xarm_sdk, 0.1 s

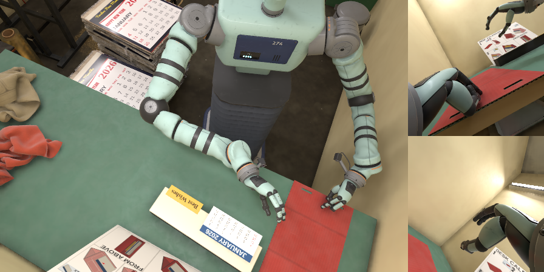R 622 53 161, 80 41 -44, 32 32 89, 50, tips 13 8 104, 18 71 106, 4 71 105. L 542 259 8, 41 -53 -74, -78 22 -59, 0, tips 17 -38 68, 14 -44 106, 5 -36 63. Base. Camera 771 -140 904, -44 -3 -90, -11 99 2
right.set_servo_cartesian([621.9, 52.9, 160.6, 116.3, 7.3, 120.4])
right.set_gripper_position(530)
right.move_thumb(12.9, 8.1, 104.4)
right.move_index(17.7, 70.6, 105.6)
right.move_middle(3.5, 71.3, 105.3)
left.set_servo_cartesian([541.8, 258.6, 8.3, -141.6, -19.2, -120.1])
left.set_gripper_position(0)
left.move_thumb(17.3, -37.5, 67.9)
left.move_index(13.7, -44.4, 105.8)
left.move_middle(4.9, -36.4, 62.8)
base.move(0.0, 0.0, 0.0)

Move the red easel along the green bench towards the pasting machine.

right.set_servo_cartesian([622.1, 53.2, 160.4, 116.3, 7.3, 120.4])
right.set_gripper_position(535)
right.move_thumb(13.1, 7.7, 104.4)
right.move_index(17.6, 70.8, 105.6)
right.move_middle(3.5, 71.5, 105.3)
left.set_servo_cartesian([519.9, 266.2, 5.1, -142.0, -19.4, -120.3])
left.move_thumb(17.3, -37.4, 67.8)
left.move_index(15.8, -33.8, 102.3)
left.move_middle(4.8, -36.6, 62.8)
